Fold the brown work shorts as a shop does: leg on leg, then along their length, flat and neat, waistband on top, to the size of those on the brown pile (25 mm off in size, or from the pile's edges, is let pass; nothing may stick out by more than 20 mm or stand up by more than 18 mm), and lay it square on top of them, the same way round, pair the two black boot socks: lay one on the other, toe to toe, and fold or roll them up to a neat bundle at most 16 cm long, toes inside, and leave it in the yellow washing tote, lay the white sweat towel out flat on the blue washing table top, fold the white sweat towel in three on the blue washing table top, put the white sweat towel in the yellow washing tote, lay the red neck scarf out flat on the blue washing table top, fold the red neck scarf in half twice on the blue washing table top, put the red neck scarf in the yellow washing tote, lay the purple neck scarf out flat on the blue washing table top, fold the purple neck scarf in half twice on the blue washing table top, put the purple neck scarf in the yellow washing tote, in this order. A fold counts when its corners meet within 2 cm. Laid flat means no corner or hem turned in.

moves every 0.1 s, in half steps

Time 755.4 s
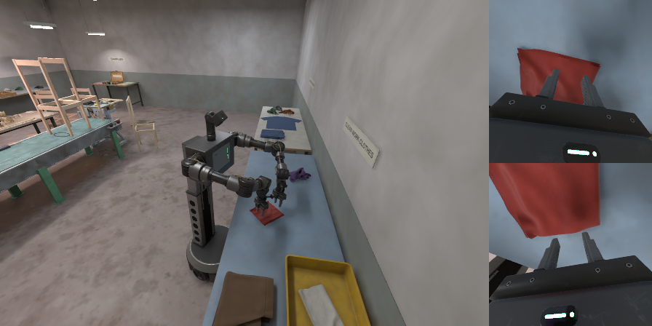C531 R537776533498600503557504418044e506679489 L574776559498600502557503418043e571678611

R535524450 L538522447
R531536455 L533534450
R523546468 L523546464
R513550482 L515550479
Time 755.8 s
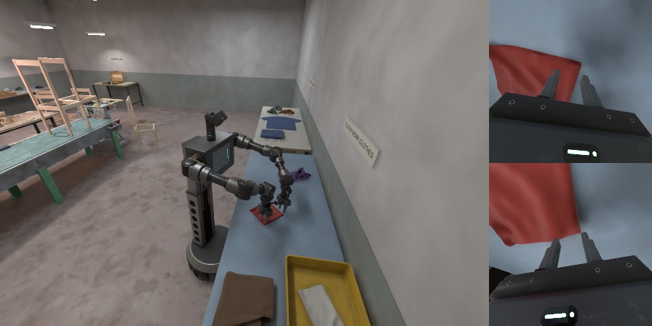C531 R544783524498600504557504418041e505683488 L581782549498600503557504418040e565683597

R505546493 L507548493
R502536498 L504538497
R500526500 L500526498
R500518500 L500518500
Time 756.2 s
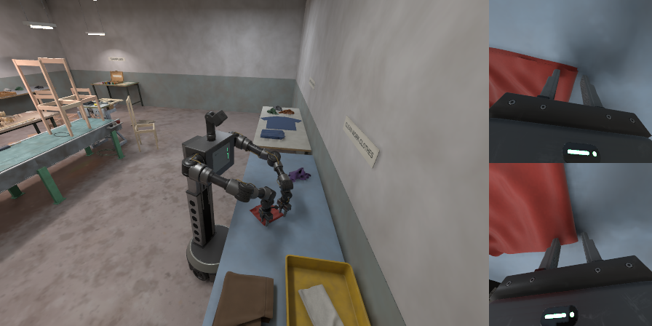C531 R544791523498600503557504418041e504689490 L582791548498600503557504418040e561689593

hold
L500502500
hold
hold
hold
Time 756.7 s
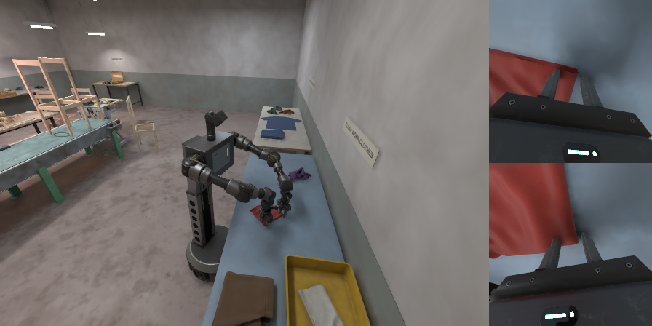C531 R545792523498600503557504418041e504690490 L582792548498600503557504418040e561690593

R500502500 L500502500
R498506500 L500506500
R498508500 L498508500
R500508500 L498510500
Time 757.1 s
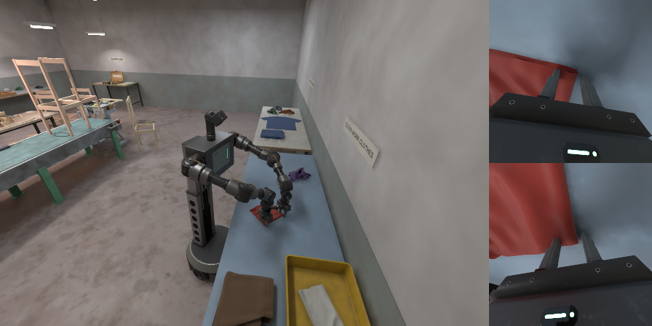C531 R544792523498600503557504418041e504690490 L582792548498600503557504418040e561690593

hold
L500508500
hold
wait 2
R498508500500500500494 L498508502498500500495
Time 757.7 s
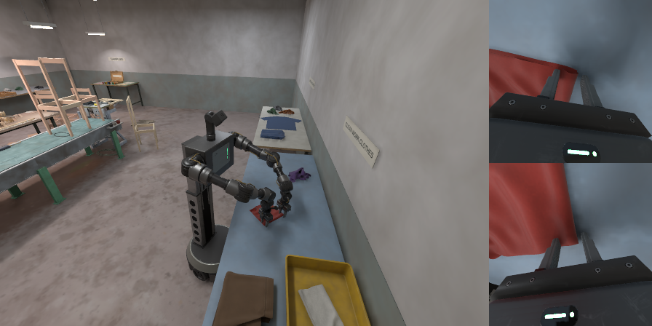C531 R544792523498600503557504418041e504690490 L582792548498600503557504418040e561691593

R496508503
R495506505498500502489 L497508505498500502490
R497506505498500502500 L497508505
R496508503500500502495 L497508505500500502495
